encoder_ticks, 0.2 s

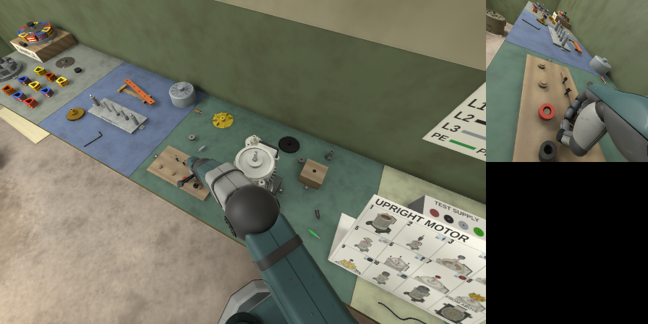R joints -90 71 66 5 12, 37 721 789, -13 2 -99, 17 99 0, 0, tips 18 36 106, 19 56 107, 7 43 68. Torso joints 671. Base. Head 58 58. Camera -24 232 1609, 28 45 -85, 85 -53 0
1023,2859,2800,2103,2190,0,18,36,106,19,56,107,7,43,68,671,0,0,2048,2709,2707

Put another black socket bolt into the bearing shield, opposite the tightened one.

1025,2849,2824,2074,2226,0,18,37,106,19,54,106,7,43,69,671,0,0,2048,2708,2707
